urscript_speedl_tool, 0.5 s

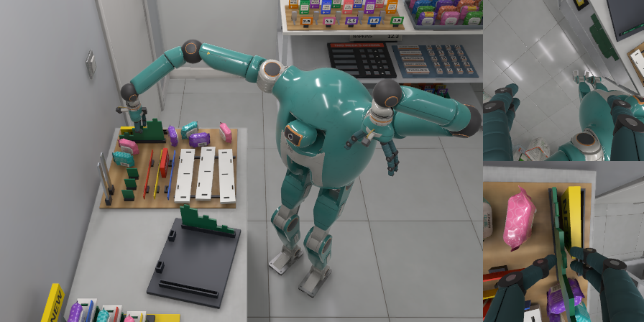R -459 1441 1571, 0 98 20, 1 -20 98, 18, tips 0 -18 145, 12 17 146, -12 17 147. L 360 1021 975, 0 100 0, -76 0 65, 126, tips 0 75 145, 12 -74 147, -12 -74 147. Base. Camera 1543, -1 73 69, 100 1 0

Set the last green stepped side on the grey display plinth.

speedl(in_tool([0.000, -0.005, 0.023, 0.00, 0.00, 0.00]), a=5) # right
rq_move(240) # right
set_thumb([0.000, 0.012, 0.000]) # right
set_index([0.000, -0.013, 0.000]) # right
set_middle([0.000, -0.014, 0.000]) # right
speedl(in_tool([0.000, 0.000, 0.000, 0.00, 0.00, 0.00]), a=5) # left
rq_move(0) # left
set_thumb([0.000, 0.000, 0.000]) # left
set_index([0.000, 0.000, 0.000]) # left
set_middle([0.000, 0.000, 0.000]) # left
set_base([0.000, 0.000, 0.000])
